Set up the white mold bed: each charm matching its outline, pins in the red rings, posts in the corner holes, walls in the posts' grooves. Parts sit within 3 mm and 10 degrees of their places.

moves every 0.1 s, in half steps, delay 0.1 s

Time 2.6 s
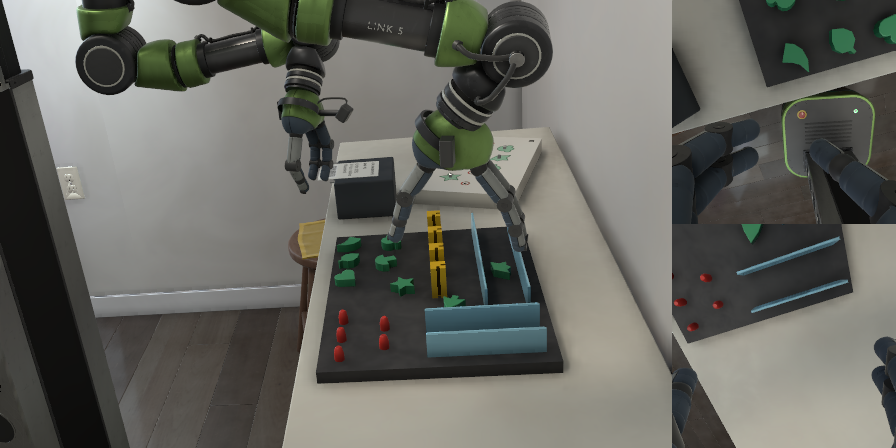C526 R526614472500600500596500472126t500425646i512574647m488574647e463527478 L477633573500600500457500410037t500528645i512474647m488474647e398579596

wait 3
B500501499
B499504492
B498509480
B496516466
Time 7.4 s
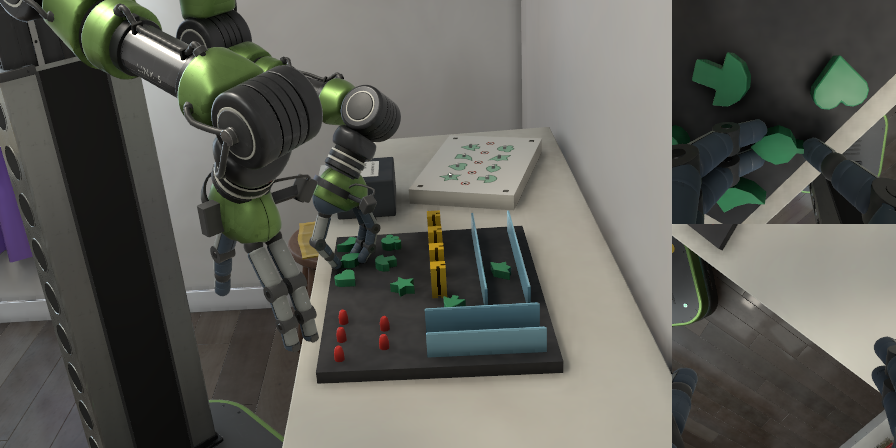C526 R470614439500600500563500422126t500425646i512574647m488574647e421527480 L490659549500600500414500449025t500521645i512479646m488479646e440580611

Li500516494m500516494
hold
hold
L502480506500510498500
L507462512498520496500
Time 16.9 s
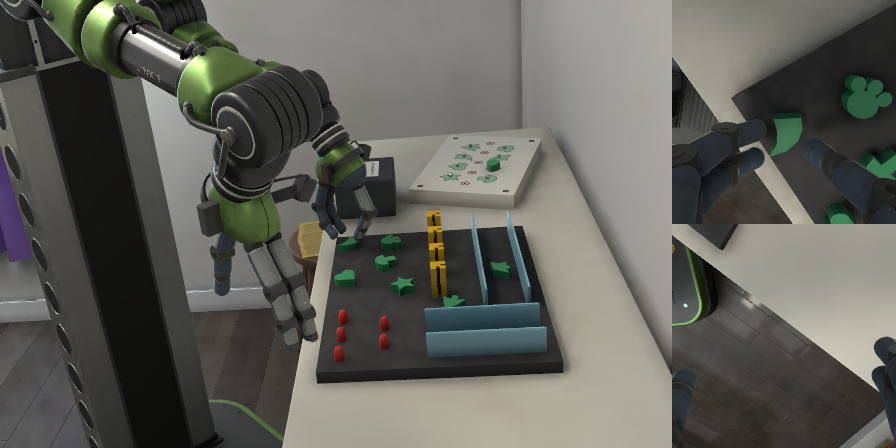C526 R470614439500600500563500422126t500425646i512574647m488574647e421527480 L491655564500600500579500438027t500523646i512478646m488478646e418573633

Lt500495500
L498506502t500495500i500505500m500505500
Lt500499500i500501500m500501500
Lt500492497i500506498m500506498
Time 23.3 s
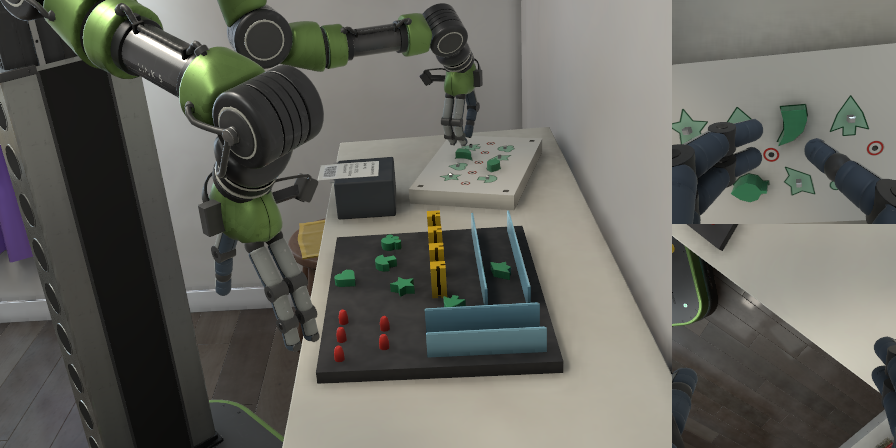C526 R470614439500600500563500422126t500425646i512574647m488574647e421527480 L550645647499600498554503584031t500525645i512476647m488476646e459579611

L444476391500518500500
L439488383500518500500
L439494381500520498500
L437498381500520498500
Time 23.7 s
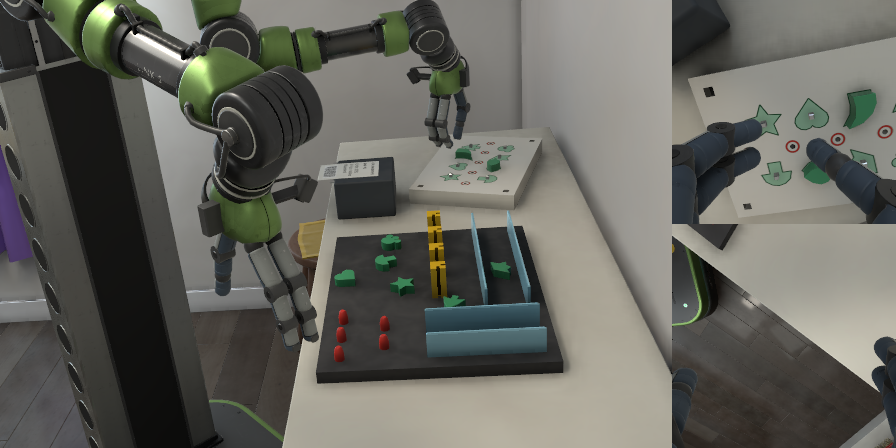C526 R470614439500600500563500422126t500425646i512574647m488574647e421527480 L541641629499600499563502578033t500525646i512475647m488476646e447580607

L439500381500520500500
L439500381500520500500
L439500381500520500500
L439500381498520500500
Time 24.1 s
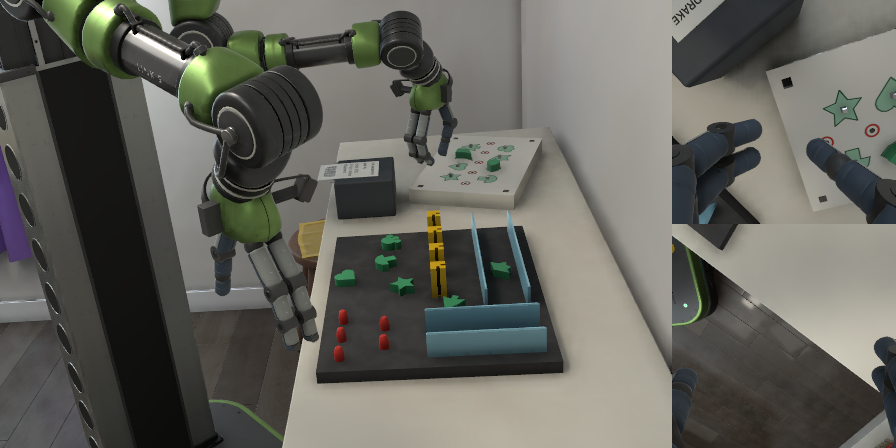C526 R470614439500600500563500422126t500425646i512574647m488574647e421527480 L531641609499600500572501570033t500525646i512475647m488476646e434580608

L439502381498520500500
L439502379498518500500
L439500379500518500500
L439500381500520500500
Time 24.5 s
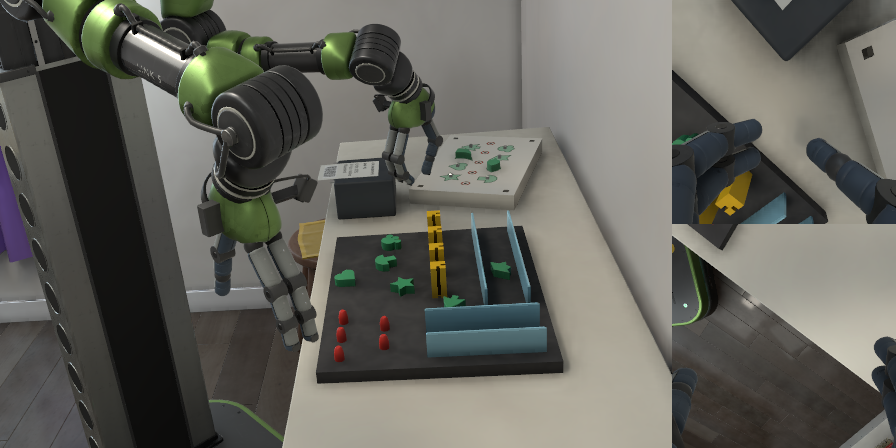C526 R470614439500600500563500422126t500425646i512574647m488574647e421527480 L521641588500600500579500561033t500525646i512475647m488476646e429579614

L441500385500520500500
L446502393498518500500
L455500412498514500500
L466500434498510500500
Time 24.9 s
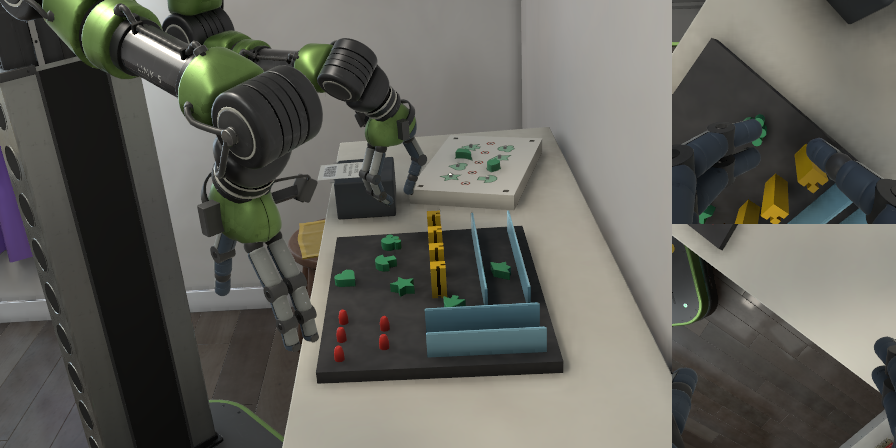C526 R470614439500600500563500422126t500425646i512574647m488574647e421527480 L511642570500600501585499552033t500525646i512475647m488476646e432579618

L480500461
hold
L496498494
hold
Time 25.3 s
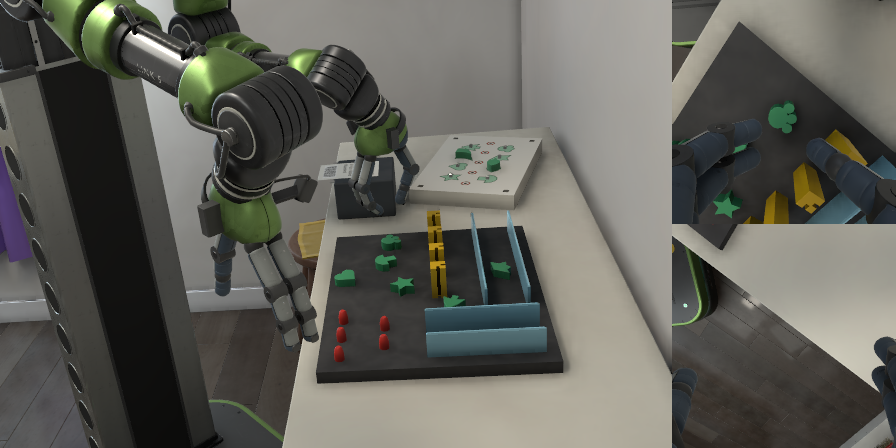C526 R470614439500600500563500422126t500425646i512574647m488574647e421527480 L508642563500600500587500549033t500525646i512475647m488476646e434579618

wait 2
R496502502e500500498 L498504500
R496516502e502514498 L498518500e502518498
R496532504e500534498 L498536502e502536498
R496546504e502542498 L500548502e502548498
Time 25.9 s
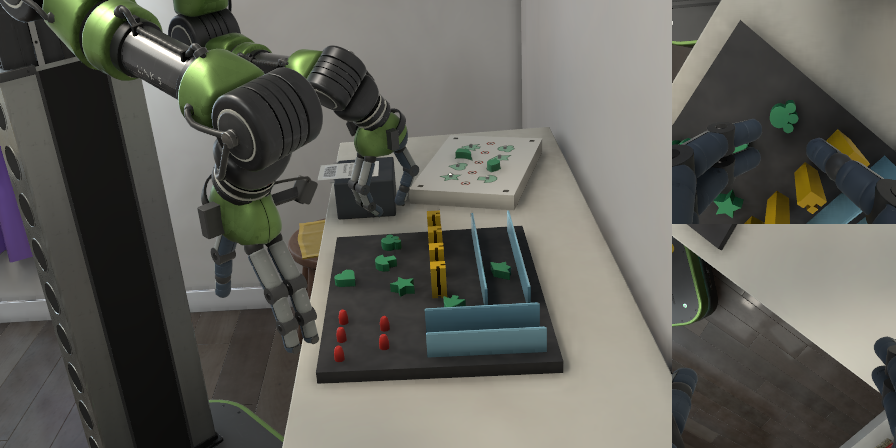C526 R470615439500600500563500422126t500425646i512574647m488574647e421528480 L508643563500600500587500549033t500525646i512475647m488476646e435580618

R496548504e500550500 L500548502e502552498
R496536502e500540500 L498538500e502542498
Re500524500 L498520500
hold
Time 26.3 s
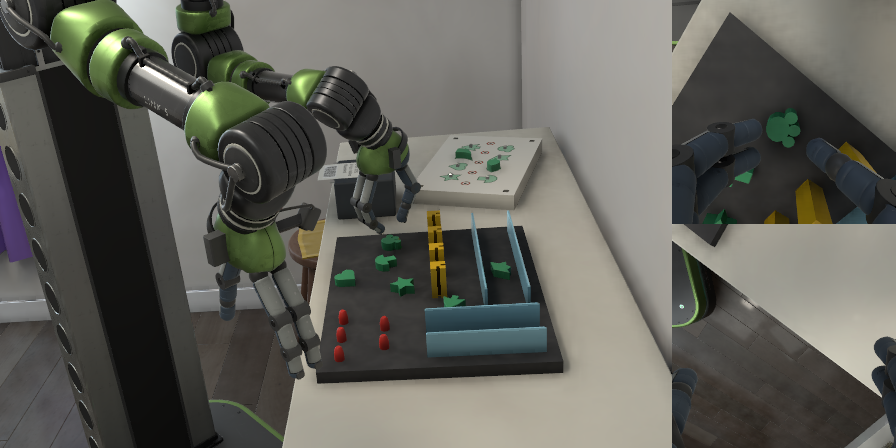C526 R470623439500600500563500422126t500425646i512574647m488574647e421536480 L508651563500600500587500549033t500525646i512475647m488476646e435588618

hold
hold
hold
hold
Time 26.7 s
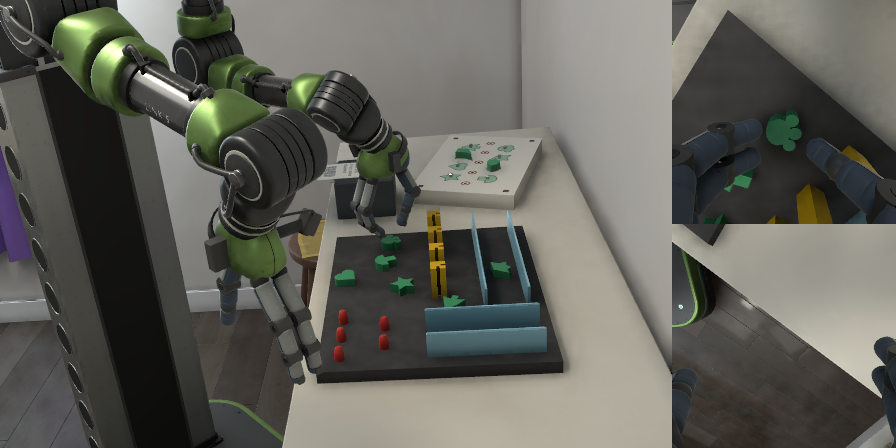C526 R470624439500600500563500422126t500425646i512574647m488574647e421537480 L508652563500600500587500549033t500525646i512475647m488476646e435589618

L500500500
L502504500
L502514500
L500526502
L498534502
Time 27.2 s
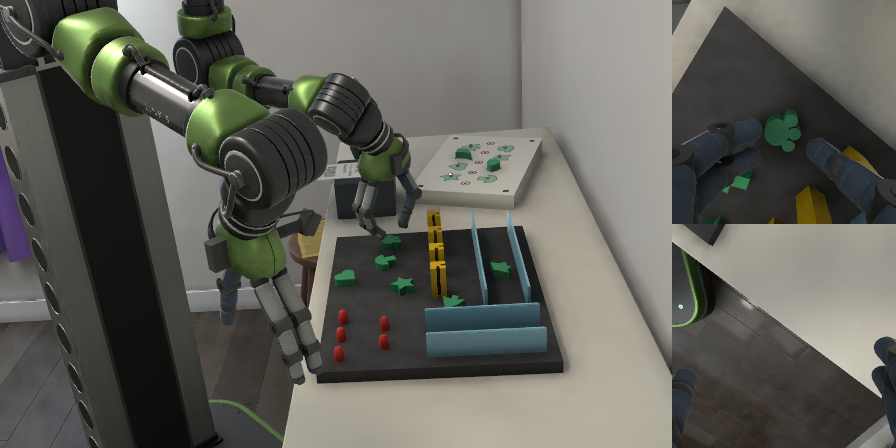C526 R470624439500600500563500422126t500425646i512574647m488574647e421537480 L508653562500600500587500549033t500525646i512475647m488476646e435589618

L498536502t500496500i500504500m500504500
L498526500t500495500i500505500
L498516500t500495500i500505500m500504500
Li500505500m500504500
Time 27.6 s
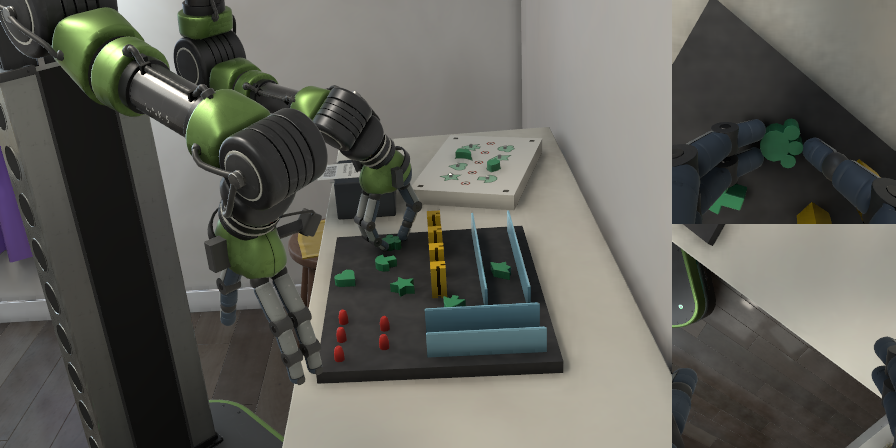C526 R470624439500600500563500422126t500425646i512574647m488574647e421537480 L508658563500600500587500549027t500522646i512478647m488478646e435589617

Lt500496499i500503499m500502500
Lt500488496i500509497m500508498
Lt500480491i500514494m500513495
Lt500479490i500516494m500515494
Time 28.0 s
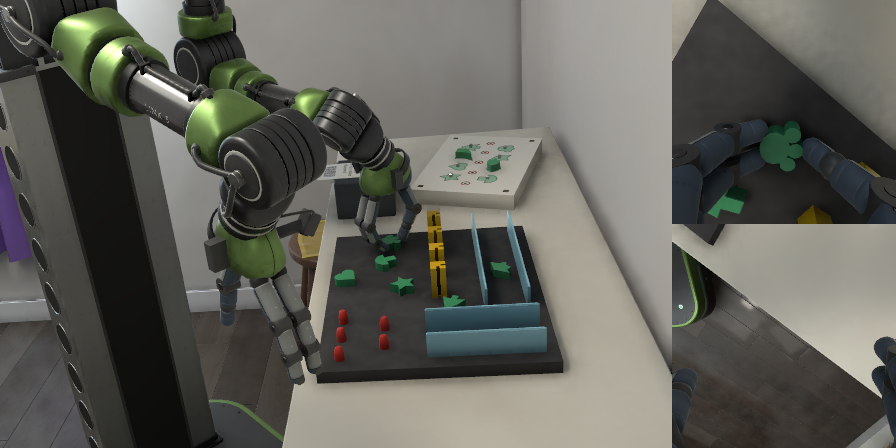C526 R470624439500600500563500422126t500425646i512574647m488574647e421537480 L508659563500600500587500549024t500521645i512480647m488480646e435589617

Lt500480491i500517494m500516494
Lt500481492m500517494
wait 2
L498480502
L500460502500496500500
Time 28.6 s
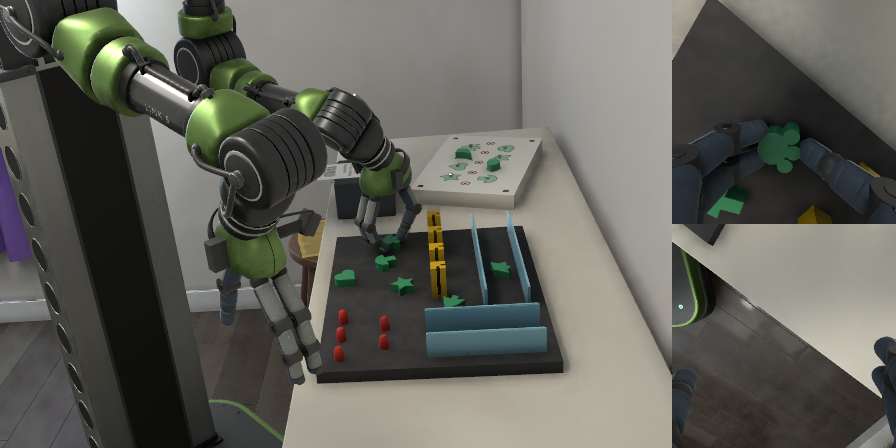C526 R470624439500600500563500422126t500425646i512574647m488574647e421537480 L508659563500600500587500549022t500519644i512480646m488480646e435589617

L504446508500474500500
L509446516498450498500
L515452525496432494500
L520460533491426490500
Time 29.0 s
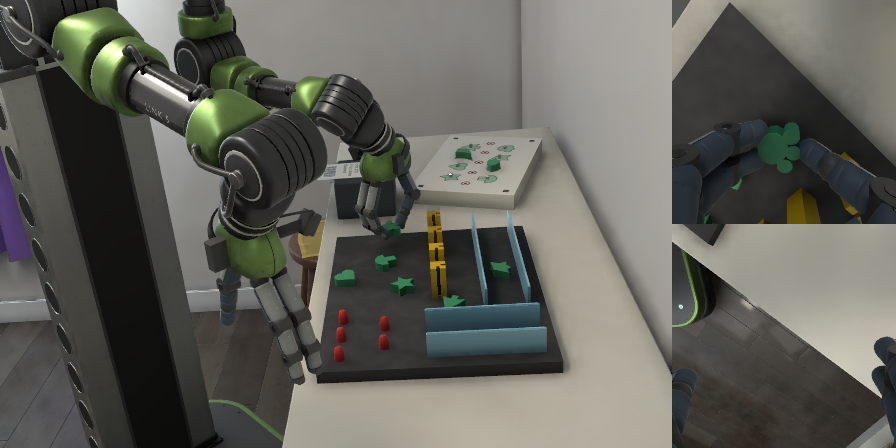C526 R470624439500600500563500422126t500425646i512574647m488574647e421537480 L509652564500600500580500560022t500519644i512480646m488480646e436589616

L524470541487424487500
L525478545483424483500
L525484547481424479500
L525486545479424477500
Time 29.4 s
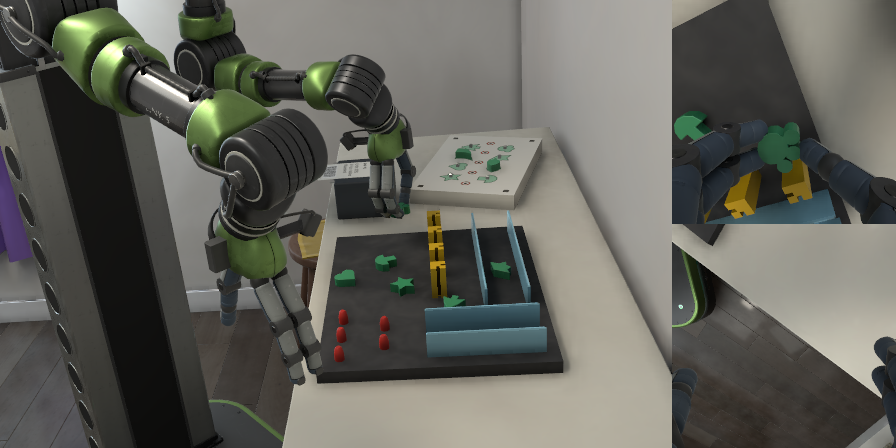C526 R470624439500600500563500422126t500425646i512574647m488574647e421537480 L513646569508599494547501588022t500519644i512480646m488480646e436589615

L525490545479424477500t500482493i500518494
L527492547477424479500
L527494549477424483500
L529496548475424485500
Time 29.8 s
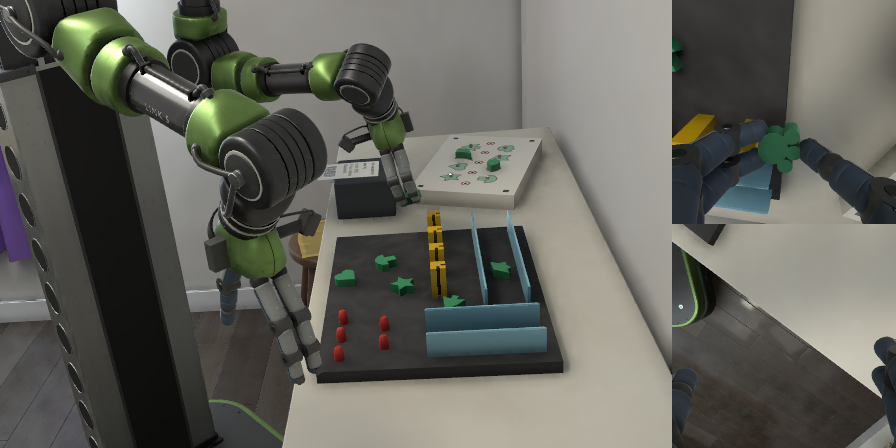C526 R470624439500600500563500422126t500425646i512574647m488574647e421537480 L518645576523597489511509599022t500519644i512480646m488480646e433589615

L529496548475424489500
L531496548473424491500
L531496548474424493500
L531498548474422495500
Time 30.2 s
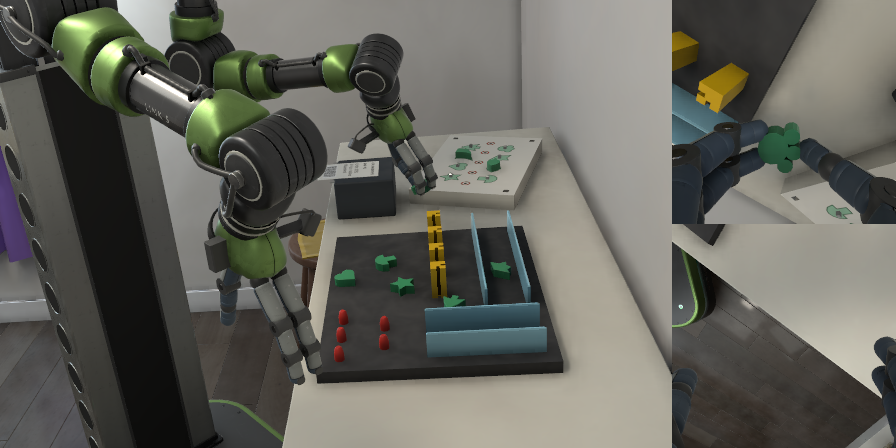C526 R470624439500600500563500422126t500425646i512574647m488574647e421537480 L524644585537592488463526589022t500519644i512480646m488480646e432589613

L531498550474422497500
L533498550472424500500
L533498550472424500500
L533498550472424500500
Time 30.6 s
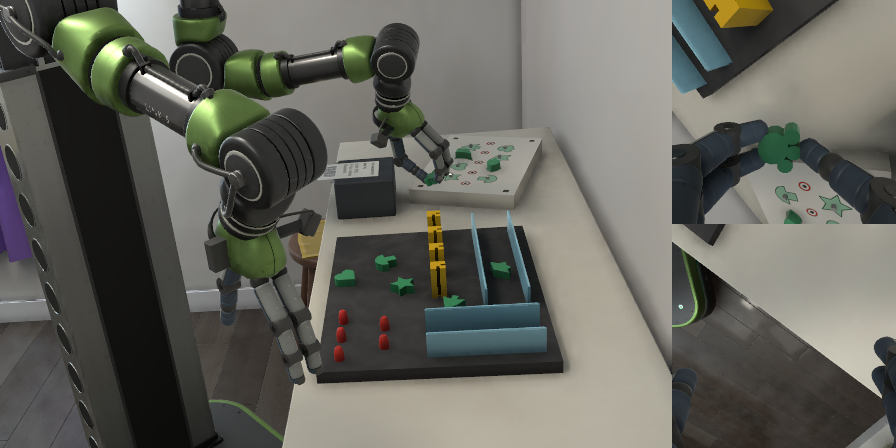C526 R470624439500600500563500422126t500425646i512574647m488574647e421537480 L530644593543590492430539559022t500519644i512480646m488480646e435590610

L533498550472424500500
L533498552470424500500
L535496552470424500500
L533496552470424500500
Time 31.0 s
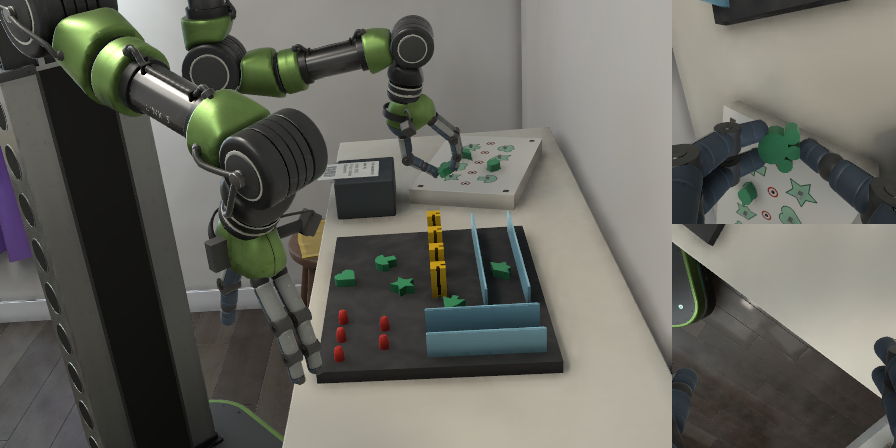C526 R470624439500600500563500422126t500425646i512574647m488574647e421537480 L536644601545589497412545516022t500519644i512480646m488480646e440590607

L535496552472424500500
L533496552472424500500
L535496552470424502500
L535498552470424504500
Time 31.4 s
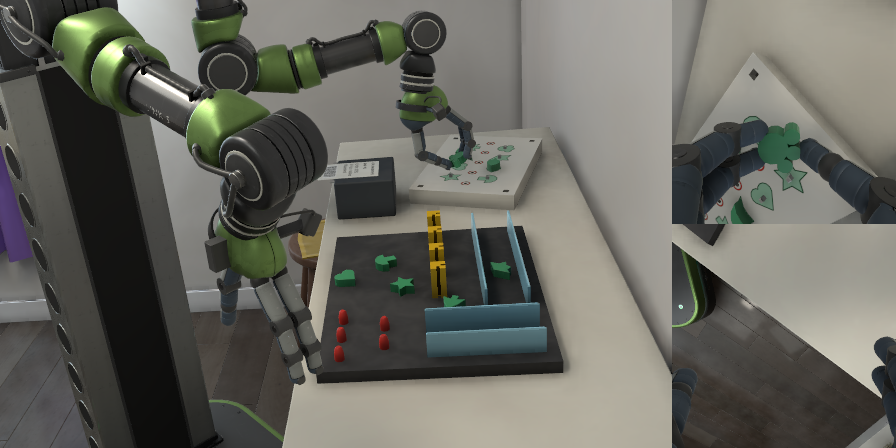C526 R470624439500600500563500422126t500425646i512574647m488574647e421537480 L542643610546589502416544469022t500519644i512480646m488480646e445590607

L535498552470424504500
L535496552472424506500
L535496552472424510500
L535496552475424511500
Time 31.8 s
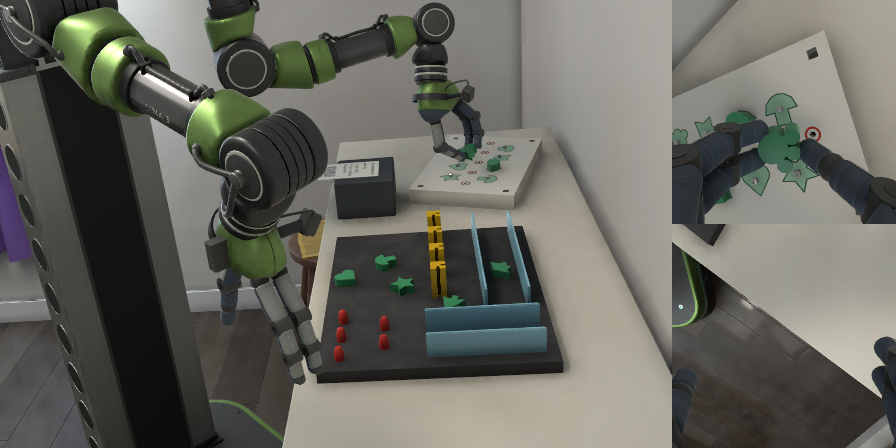C526 R470624439500600500563500422126t500425646i512574647m488574647e421537480 L549643619541591506438533429022t500519644i512480646m488480646e452590609

L535496552475424515500t500483494i500518493m500518493
L537496552475424517500
R494498502 L537496552477424519500
L537496552479424521500
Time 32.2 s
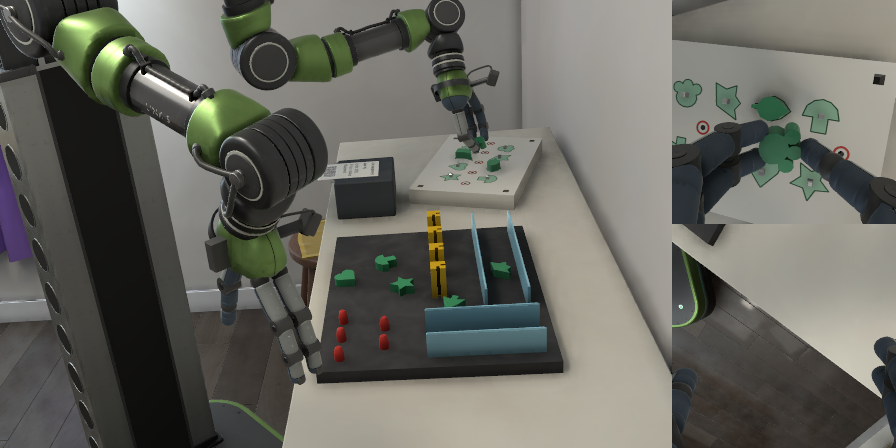C526 R470624439500600500563500422126t500425646i512574647m488574647e421537480 L555643628530595508474516405022t500520645i512481646m488481646e461588613

L535496552481426523500
L535496552483424523500
L535498552485424523500
L537500552489422521500
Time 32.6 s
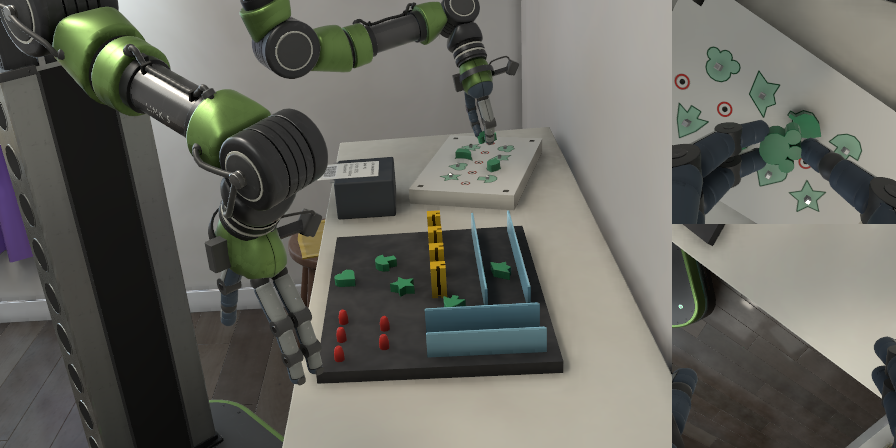C526 R470624439500600500563500422126t500425646i512574647m488574647e421537480 L561643636513599507516504401022t500520645i512481646m488481646e471586618

L537504554491420517500
L537506554495420510500
L535512554496420506500
L533516552498420502500
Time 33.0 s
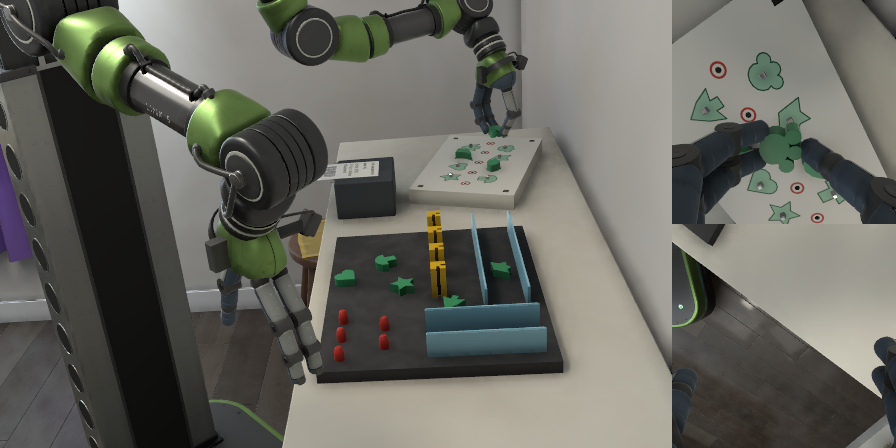C526 R470624439500600500563500422126t500425646i512574647m488574647e421537480 L568644645499600503558503419022t500520645i512481646m488481646e479582623

L529526546500422500500
L526534541502426500500
L518536527502440500500
L509532516502456498500
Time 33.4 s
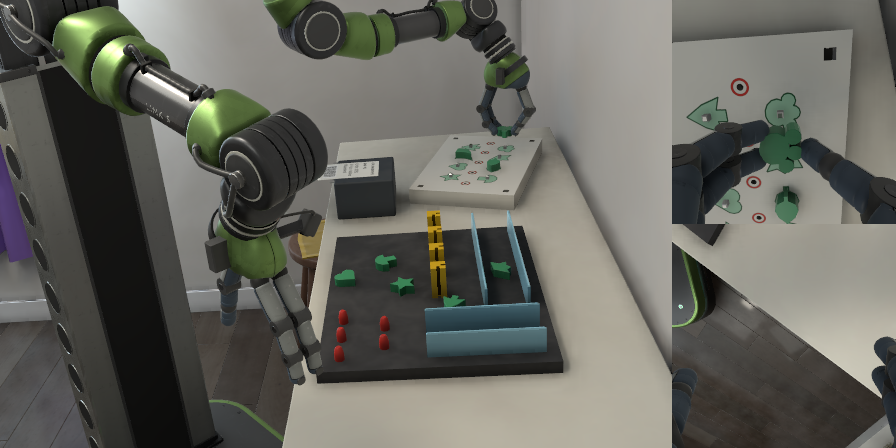C526 R470624439500600500563500422126t500425646i512574647m488574647e421537480 L573648653496600502588504453022t500520645i512481646m488481646e482580625

L502520506502474498500
hold
hold
hold
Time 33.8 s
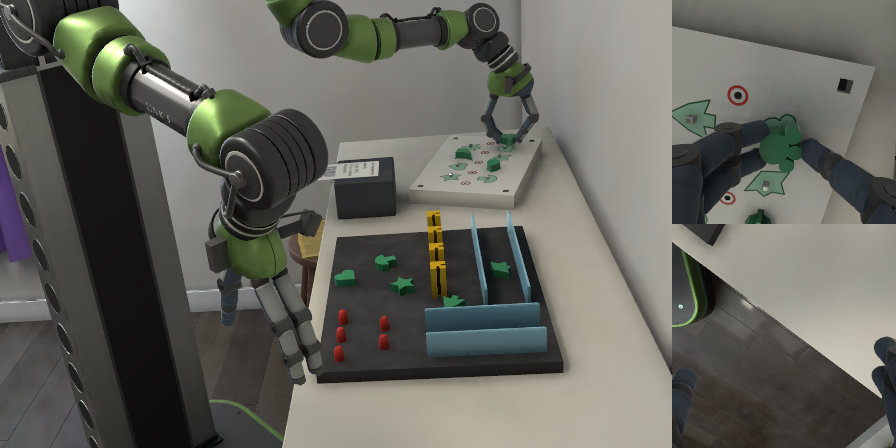C526 R470624439500600500563500422126t500425646i512574647m488574647e421537480 L575653655496600501596504472022t500520645i512481646m488481646e482580625

hold
L494498500
L490500501500502498500
L490502501
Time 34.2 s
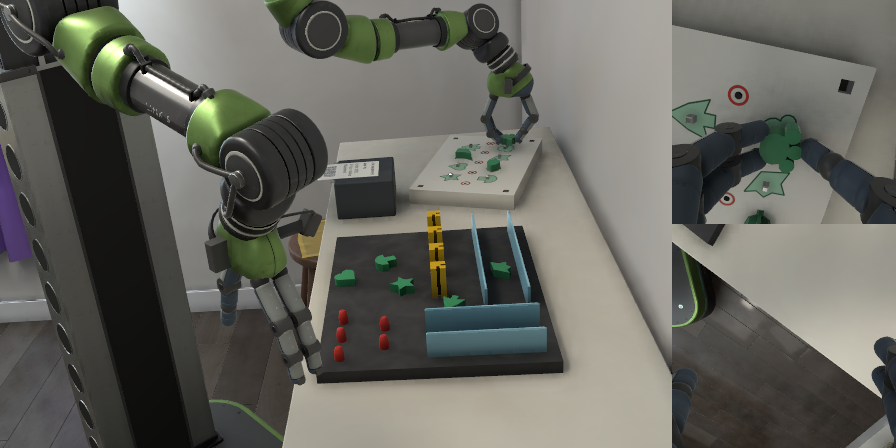C526 R470624439500600500563500422126t500425646i512574647m488574647e421537480 L575653655496600502596504472022t500520645i512481646m488481646e482580624

L492506500
L494510500
L496512500
L498512500
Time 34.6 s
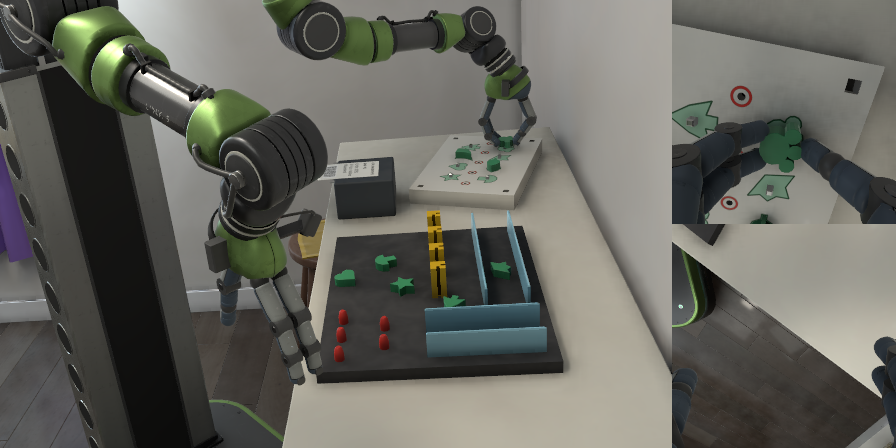C526 R470624439500600500563500422126t500425646i512574647m488574647e421537480 L574654655497600502596503471022t500520645i512481646m488481646e481581624

L498514500
L498510500
hold
L496504500
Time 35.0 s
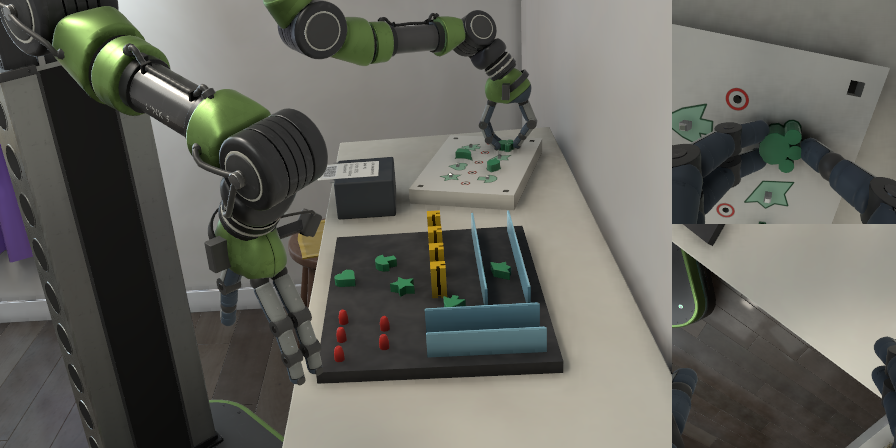C526 R470624439500600500563500422126t500425646i512574647m488574647e421537480 L574656655497600502596503471022t500520645i512481646m488481646e482581624

hold
hold
hold
Lt500487496i500512496m500512496
L496502500t500496499i500504499m500503499
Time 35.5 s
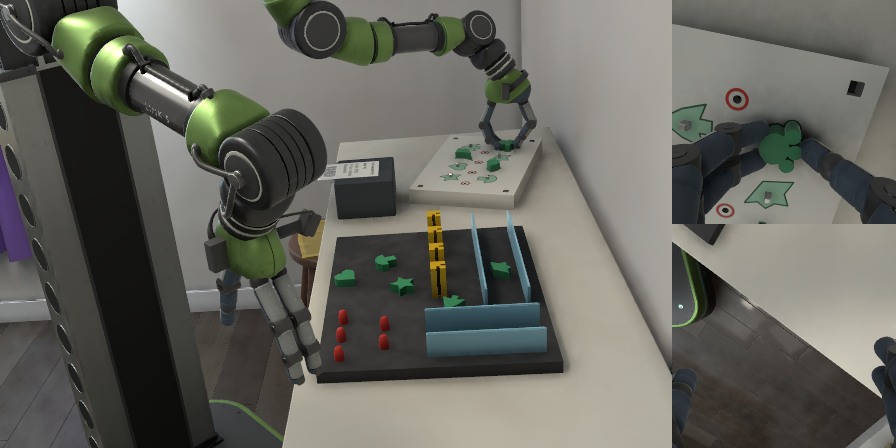C526 R470624439500600500563500422126t500425646i512574647m488574647e421537480 L574656655498600502596503471022t500520645i512481646m488481646e482581625

L496500500t500501500i500499500m500499500
Lt500503500i500498500m500498500
Lt500503500i500498500m500498500
L496494498t500503500
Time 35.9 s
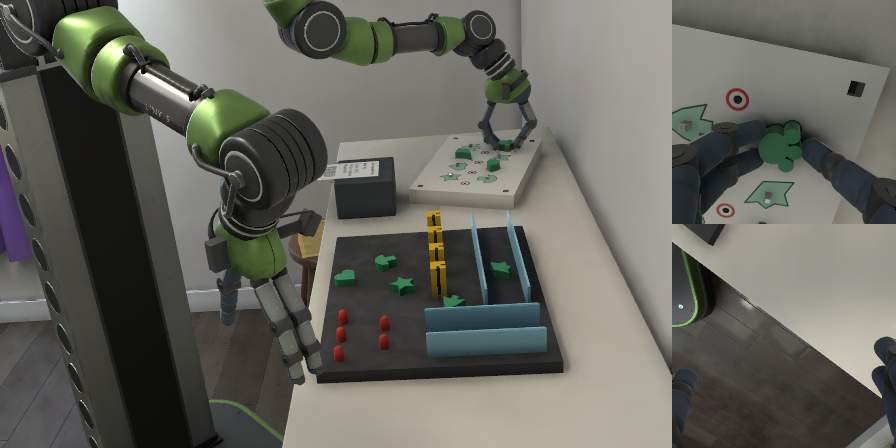C526 R470624439500600500563500422126t500425646i512574647m488574647e421537480 L574656655498600502596503471026t500521645i512478646m488478646e482581625

L496478492500504500500
L493462480500508500500t500505501i500496500m500496500
L487456445498520500500t500506501i500495500m500495500
L479460405498530500500i500495500
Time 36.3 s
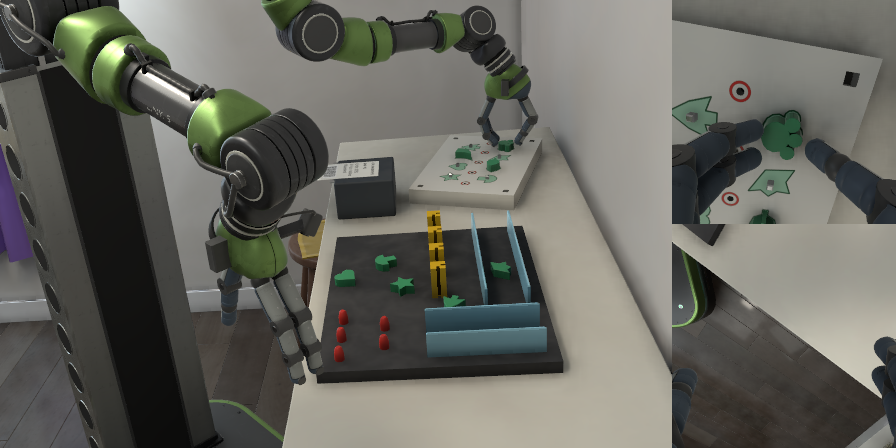C526 R470624439500600500563500422126t500425646i512574647m488574647e421537480 L573653654497600502595503469033t500525645i512476646m488476646e481581624

L473470369498540498500
L468478350500546498500
L467486342500550498500m500499500
L465490338498550500500
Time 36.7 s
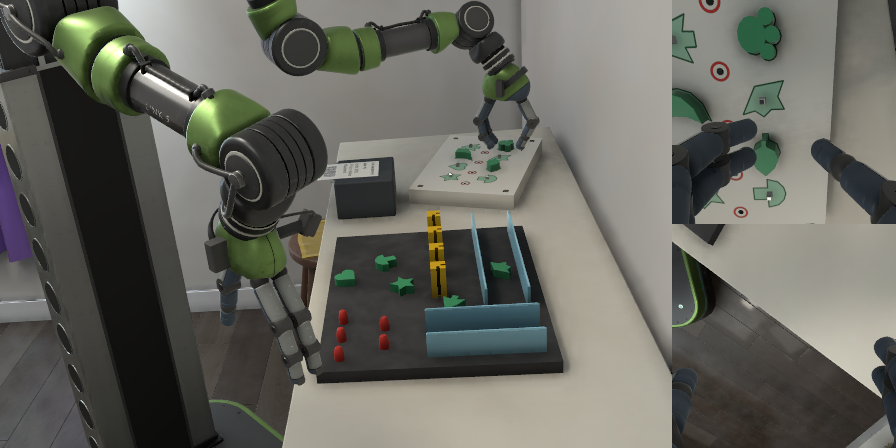C526 R470624439500600500563500422126t500425646i512574647m488574647e421537480 L570648635498600502587502451040t500529646i512472647m488472646e473585617

L465492338498550500500
L465492338498550500500
L465494338498550500500
L467492338498550500500
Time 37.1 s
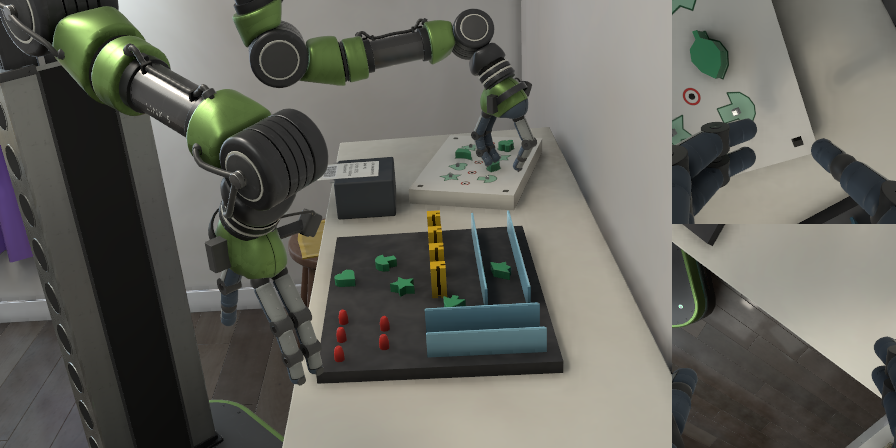C526 R470624439500600500563500422126t500425646i512574647m488574647e421537480 L564647605499600502566502425040t500529646i512472647m488472646e466587610

L465494336496548500500
L467492336496550500500
L465492336496550500500
L467492338498550500500
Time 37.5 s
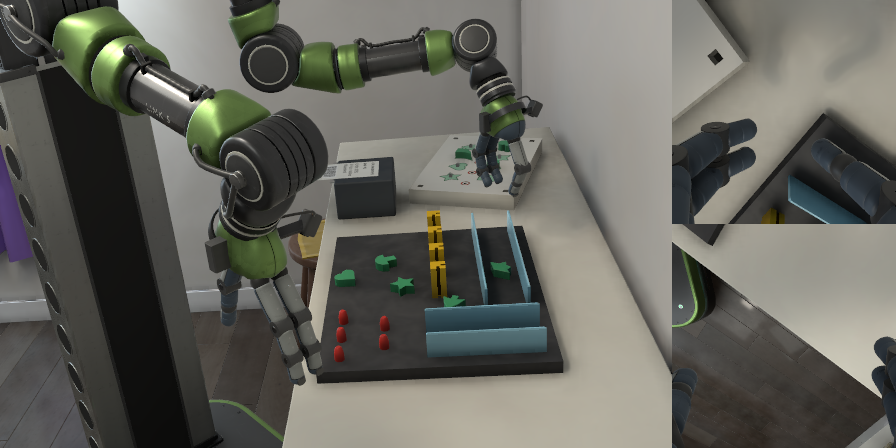C526 R470624439500600500563500422126t500425646i512574647m488574647e421537480 L558646577500600502542502409040t500529646i512472647m488472646e465588605

L467494338498550500500
L467496340498548500500
L467500346496546500500
L470508361496542500500
